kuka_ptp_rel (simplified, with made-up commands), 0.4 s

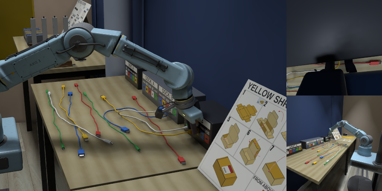R joints 24 57 2 59 -9 57 -42, 727 -264 50, 27 0 -96, 1 -100 0, 19. Torso joints 407. Base. Camera 126 -1444 608, 32 89 -32, 94 -34 0

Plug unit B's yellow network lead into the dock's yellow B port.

PTP_REL {A1 0.62, A2 -7.21, A3 4.00, A4 8.36, A5 -1.07, A6 -0.09, A7 -8.19}
